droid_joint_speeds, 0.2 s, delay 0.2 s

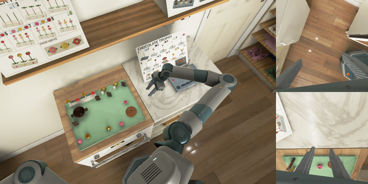R joints 101 110 -108 126 -85 65 -33, 363 -510 953, 29 30 -91, -72 69 0, 46. L joints 99 -7 90 91 81 91 95, 560 554 1071, 0 0 -100, 0 -100 0, 128. Torso joints 733. Base. Camera 119 8 2063, 25 -38 -89, -85 -52 -2

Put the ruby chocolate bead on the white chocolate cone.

[-0.12, -0.67, -0.05, -0.04, -0.18, -0.22, 0.47, 0.64, 0.00, 0.00, 0.00, 0.00, 0.00, 0.00, 0.00, 0.00, 0.000, 0.000, 0.000, 0.00]
